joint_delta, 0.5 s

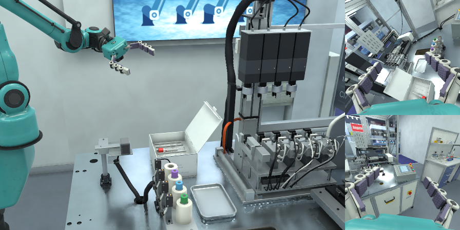R joints 15 5 147 86 75 101, 454 -35 404, 50 86 -7, 85 -50 -17, 116. L joints 120 -4 128 76 80 70, 51 632 437, 74 63 -24, 53 -76 -38, 116. Torso joints 198. Camera 1206 514 708, -91 18 -38, 19 98 0

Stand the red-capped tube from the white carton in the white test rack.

R500499500500499500500 L477594486376572325500
